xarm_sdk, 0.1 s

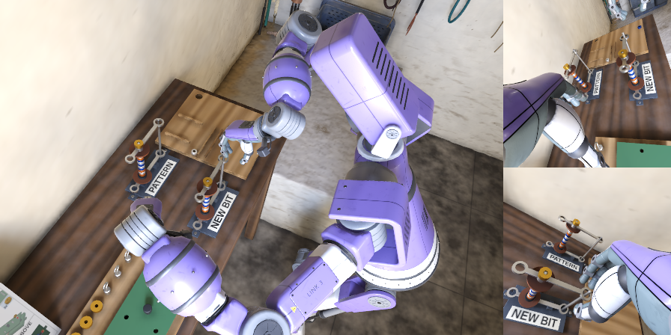R 390 39 271, 0 0 -100, 97 -24 0, 32, tips 15 24 125, 24 70 126, 6 70 125, -10 40 66. L 479 326 266, 0 0 -100, -47 88 0, 96, tips 15 12 123, 21 -106 124, 4 -106 125, -13 -107 122. Base. Camera 214 745 1156, 11 -61 -78, -93 -34 13
right.set_servo_cartesian([389.5, 38.7, 270.7, 179.9, 0.0, 76.2])
right.set_gripper_position(279)
right.move_thumb(14.6, 23.5, 124.7)
right.move_index(24.3, 70.1, 125.7)
right.move_middle(6.1, 70.0, 125.4)
right.move_ring(-9.7, 40.5, 66.3)
left.set_servo_cartesian([478.6, 326.0, 266.5, 179.9, 0.1, -151.8])
left.set_gripper_position(850)
left.move_thumb(15.1, 12.0, 123.1)
left.move_index(21.1, -105.7, 124.2)
left.move_middle(4.0, -106.2, 125.3)
left.move_ring(-12.5, -106.9, 121.5)
base.move(0.0, 0.0, 0.0)

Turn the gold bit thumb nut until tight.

finish()
